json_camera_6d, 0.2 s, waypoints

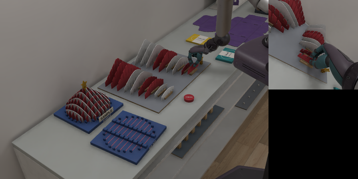R 323 -138 1792, -6 75 66, -79 -44 43, 0, tips 15 39 124, 24 53 126, 7 52 126, -9 40 62, -21 40 56. Base. Camera 997, -7 -82 -57
{"arm": {"position": [0.323, -0.138, 1.792], "rotation": [-0.611, 0.490, -0.622, -0.789, -0.439, 0.429], "gripper": 0.000, "thumb": [0.015, 0.039, 0.124], "index": [0.024, 0.053, 0.126], "middle": [0.007, 0.052, 0.126], "ring": [-0.009, 0.040, 0.062], "little": [-0.021, 0.040, 0.056]}, "base": [0.000, 0.000, 0.000]}

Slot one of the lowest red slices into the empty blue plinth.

{"arm": {"position": [0.323, -0.146, 1.787], "rotation": [-0.611, 0.490, -0.622, -0.789, -0.438, 0.430], "gripper": 0.000, "thumb": [0.015, 0.045, 0.123], "index": [0.024, 0.050, 0.125], "middle": [0.006, 0.049, 0.124], "ring": [-0.010, 0.041, 0.061], "little": [-0.021, 0.040, 0.056]}, "base": [0.000, 0.000, 0.000]}
